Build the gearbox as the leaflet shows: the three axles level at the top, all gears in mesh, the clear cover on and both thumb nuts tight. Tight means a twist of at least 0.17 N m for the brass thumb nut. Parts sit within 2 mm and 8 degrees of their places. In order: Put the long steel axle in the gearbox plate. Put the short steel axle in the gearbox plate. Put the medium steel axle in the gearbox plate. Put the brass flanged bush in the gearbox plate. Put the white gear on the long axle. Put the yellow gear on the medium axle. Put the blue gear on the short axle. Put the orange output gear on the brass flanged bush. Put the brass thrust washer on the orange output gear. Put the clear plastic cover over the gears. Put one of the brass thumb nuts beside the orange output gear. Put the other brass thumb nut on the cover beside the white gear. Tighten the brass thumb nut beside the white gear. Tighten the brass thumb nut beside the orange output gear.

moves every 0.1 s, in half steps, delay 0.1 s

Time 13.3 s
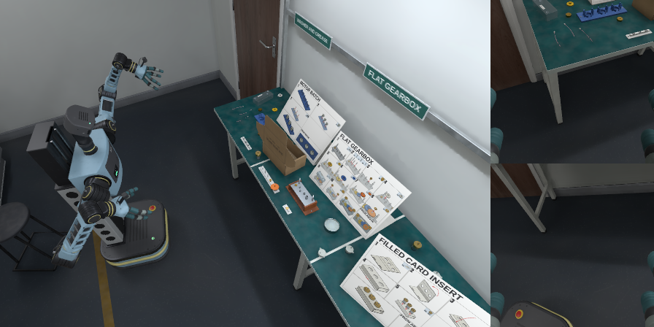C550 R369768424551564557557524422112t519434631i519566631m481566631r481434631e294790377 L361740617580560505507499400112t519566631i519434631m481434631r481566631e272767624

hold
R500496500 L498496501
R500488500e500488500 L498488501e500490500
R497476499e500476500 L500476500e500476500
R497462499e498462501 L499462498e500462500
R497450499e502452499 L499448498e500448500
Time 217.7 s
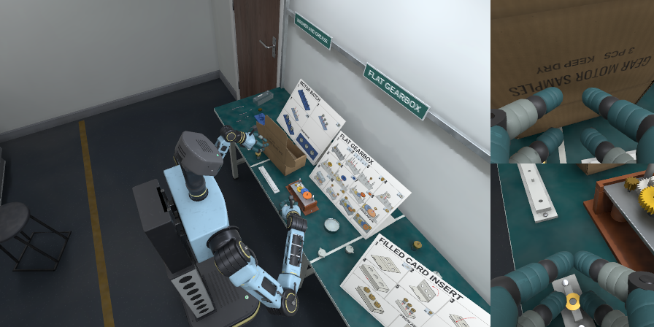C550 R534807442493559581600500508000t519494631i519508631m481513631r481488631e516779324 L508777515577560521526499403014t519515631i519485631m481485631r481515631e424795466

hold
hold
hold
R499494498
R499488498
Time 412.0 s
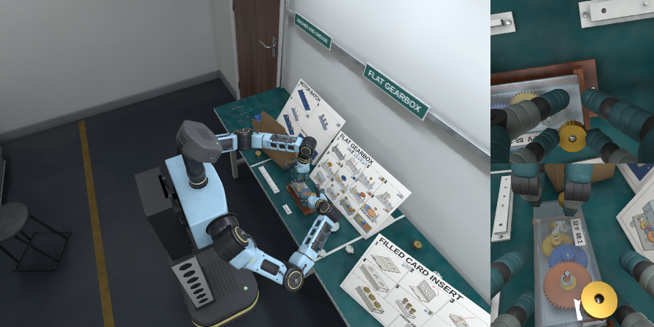C550 R559793447479557579597500526073t518455631i519544631m481534632r481463632e522774345 L548791470487599496472500596031t519526632i519479631m481476631r481524631e482746496

Ri500499500 Lt500514499m500482499r500517499
Rm500507500r500494500 Li500492499m500490499
Rm500509499r500494499 Lm500497500
hold
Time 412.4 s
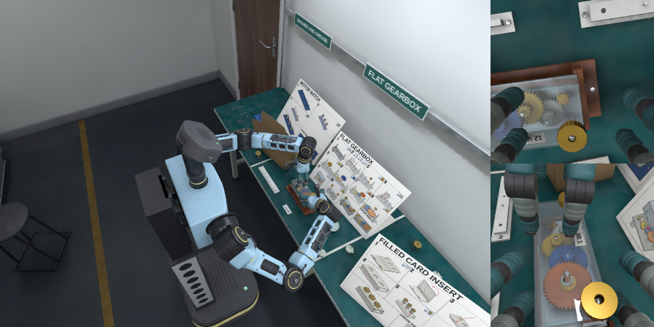C550 R559793447479557579597500526072t518456631i519544631m481538633r481459632e522774345 L548791470487599496472500596076t519547631i519454631m481454631r481546631e482746496

Lt500499500
R497494499 L498496501
R497482499 L497486499i500501500
R498468501 L497476497500496500500
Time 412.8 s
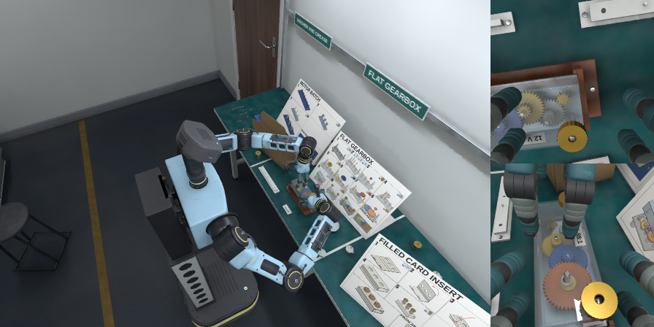C550 R559793447479557579597500526072t518456631i519544631m481544632r481456631e522774345 L548791470487599496472500596077t519546631i519453631m481453631r481546631e482746495

R498450501 L500466492500486500500e508478498
R498444501 L500464485499468503500e510472497
R497456499 L501468477497440505500e509474495
L503476470495414506500
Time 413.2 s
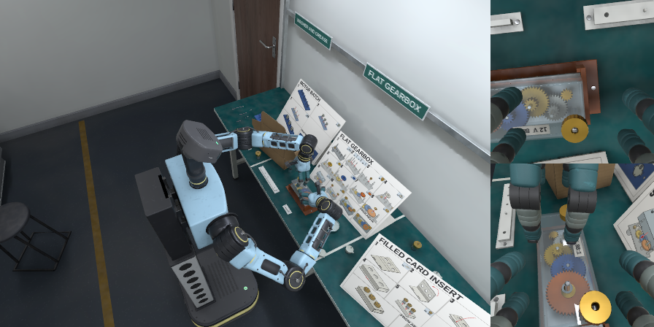C550 R559787447479558579597500526072t518456631i519544631m481544632r481456631e524773345 L548787469487599495466500594076t519546631i519454631m481453631r481546631e483743496

L504482467494398506500
L505488469494388506500
L504492474492386507500
L505494475489384506500
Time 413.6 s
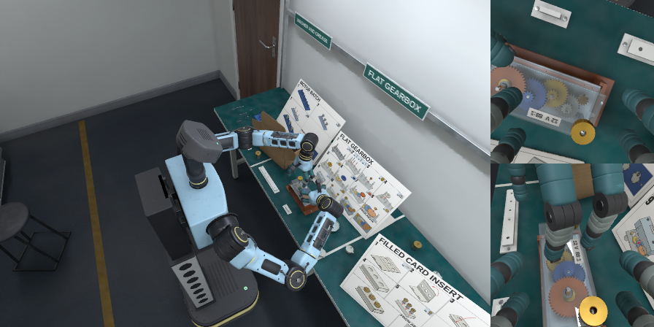C550 R559784447479557579597500526072t518456631i519544631m481544632r481456631e524772345 L549784464488598487426500567076t519546631i519454631m481453631r481546631e483743495

L504496480487384504500
L503494484484384501500
L501496489481384500500e465538534
L498496494476386497500
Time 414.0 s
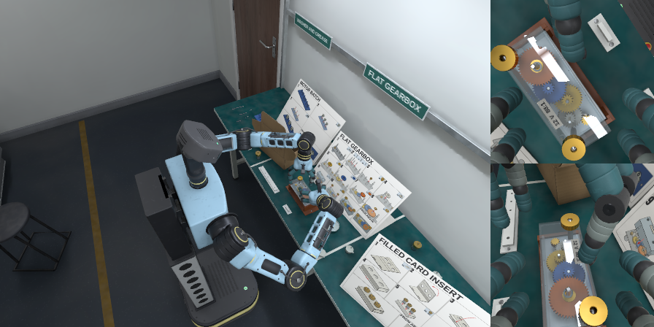C550 R559784447479557579597500526072t518456631i519544631m481544632r481456631e524772345 L551783460500597475400501503075t519546631i519454631m481453631r481546631e479749498

L497496497472386492500
L493496498466392486500
L490494503459400475500e416580539
L490496507450416461500
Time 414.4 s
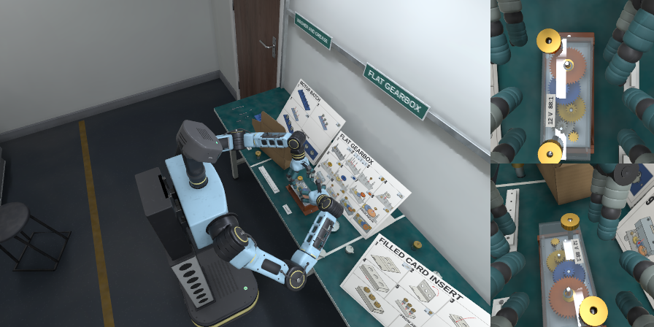C550 R559784447479557579597500526072t518456631i519544631m481544632r481456631e524772345 L551782459519593469413501452075t519546631i519454631m481453631r481546631e473755504

Rt500499500 L492504513440444448500
Rt500496500 L495510518439468440500
Rt500494500 L498510521448486443500
Rt500492500 L500508521460492454500
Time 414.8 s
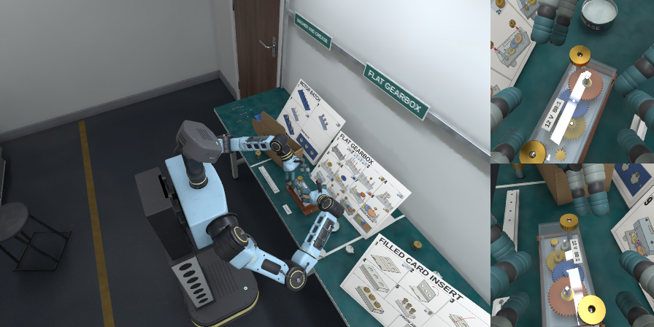C550 R559784447479557579597501526067t519461631i519544631m481544632r481456631e525772345 L551783461555570454436500423079t517549631i519454631m481453631r481546631e450772509

Rt500491500 L503506516t502495500
Rt500491499 Lt502494500
Rt500491499 L503502503496498493500t501494500
Lt501492501
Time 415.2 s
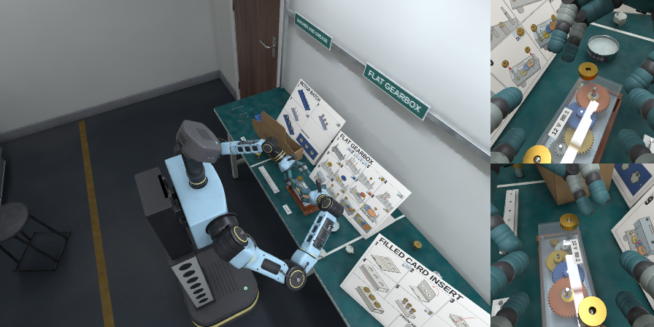C550 R559784447479557579597501525069t519459632i519544631m481544632r481456631e525772345 L551783463566554448438499422080t519550630i519454631m481453631r481546631e443776509

Rt500491499 Lt500491501
Rt500490499 Lt500490501
R496498495499496498500t500505500i500492500m500493500r500507500 Lt500489501
R507494481492492496500t500511500i500489500m500489500r500511500 Lt500488501
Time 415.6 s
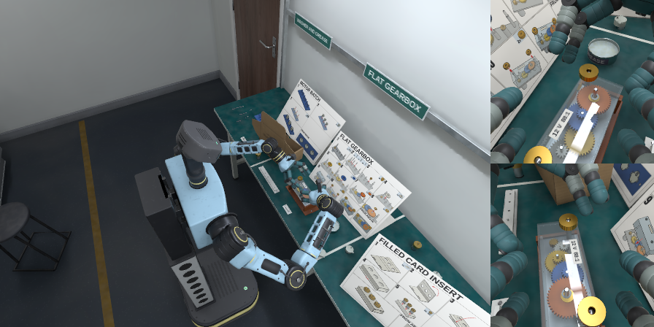C550 R559784447479558579597500525067t519459631i519543631m481543632r481457631e525772345 L551783463567553447438500422079t519549631i519454631m481453631r481546631e443776509

R517488474483480493500t500512500i500489500m500489500r500511500 L503502501t500489501
R521486481471462488500t500512500i500488500m500489500r500511500 L501506502t500501500
R518484492463440482500t500510500i500488500m500488500r500512500 L502512506t500506500
R511486503459420477500t500505500i500493500m500489500r500511500 L500518506
